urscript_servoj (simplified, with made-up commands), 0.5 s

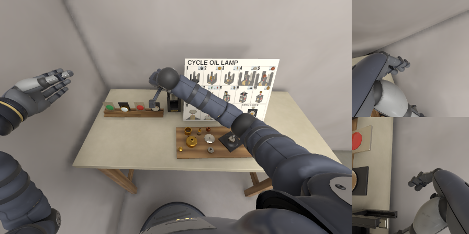R joints 54 18 -52 96 15 -78 1, 655 -75 143, 44 -39 -81, 75 66 9, 87, tips 15 -4 124, 24 98 126, 6 98 125, -10 40 66, -22 39 60. L joints 22 22 10 141 37 -83 114, 509 209 356, 62 -79 2, -74 -57 37, 96, tips 15 12 123, 21 -106 124, 4 -106 125, -13 -107 122, -28 -104 102. Torso joints 703. Camera 124 -17 568, 61 -14 -78, -22 -97 0
right: servoj([0.9343, 0.3166, -0.9006, 1.6752, 0.2533, -1.3621, 0.0199])
right: rq_move(23)
right: set_thumb([0.015, -0.004, 0.124])
right: set_index([0.024, 0.098, 0.126])
right: set_middle([0.006, 0.098, 0.125])
right: set_ring([-0.010, 0.040, 0.066])
right: set_little([-0.022, 0.039, 0.060])
left: servoj([0.3916, 0.3813, 0.1760, 2.4695, 0.6501, -1.4521, 1.9893])
left: rq_move(0)
left: set_thumb([0.015, 0.012, 0.123])
left: set_index([0.021, -0.106, 0.124])
left: set_middle([0.004, -0.106, 0.125])
left: set_ring([-0.013, -0.107, 0.122])
left: set_little([-0.028, -0.104, 0.102])
set_torso([0.703])

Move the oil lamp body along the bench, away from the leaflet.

right: servoj([0.9413, 0.1714, -0.7411, 1.5201, 0.1874, -1.5946, 0.3770])
right: rq_move(22)
right: set_thumb([0.015, -0.005, 0.123])
right: set_index([0.024, 0.099, 0.125])
right: set_ring([-0.011, 0.040, 0.066])
right: set_little([-0.020, 0.039, 0.060])
